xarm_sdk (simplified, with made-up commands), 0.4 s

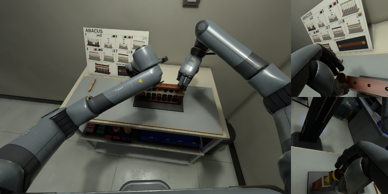R 554 -211 181, 1 0 -100, -74 68 -1, 29, tips 17 24 124, 26 69 124, 6 69 125, -13 40 67. L 592 25 183, 1 0 -100, -86 -50 0, 29, tips 17 -24 124, 26 -70 125, 6 -69 125, -13 -40 66. Camera 126 -2 634, 61 -2 -79, -3 -100 0
right.set_servo_cartesian([553.7, -211.2, 181.1, -179.6, 0.5, -132.5])
right.set_gripper_position(256)
right.move_thumb(16.8, 24.0, 123.7)
right.move_index(25.6, 69.2, 124.5)
right.move_middle(5.6, 69.4, 124.8)
right.move_ring(-13.1, 40.0, 66.6)
left.set_servo_cartesian([591.9, 25.3, 182.7, -179.7, -0.5, -59.7])
left.set_gripper_position(258)
left.move_thumb(17.1, -23.9, 123.8)
left.move_index(25.6, -69.9, 124.8)
left.move_middle(5.6, -69.2, 124.6)
left.move_ring(-13.1, -40.1, 66.2)

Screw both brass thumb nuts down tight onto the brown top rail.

right.set_servo_cartesian([552.9, -211.7, 181.2, -179.4, 0.2, -130.6])
right.set_gripper_position(246)
right.move_thumb(16.8, 25.5, 123.7)
right.move_index(25.5, 68.3, 124.5)
right.move_middle(5.6, 67.9, 124.8)
right.move_ring(-13.1, 40.0, 66.7)
left.set_servo_cartesian([591.1, 24.4, 181.5, -179.5, 0.0, -58.2])
left.set_gripper_position(248)
left.move_thumb(17.1, -25.4, 123.8)
left.move_index(25.7, -68.3, 124.8)
left.move_middle(5.6, -67.8, 124.6)
left.move_ring(-13.4, -40.8, 65.5)
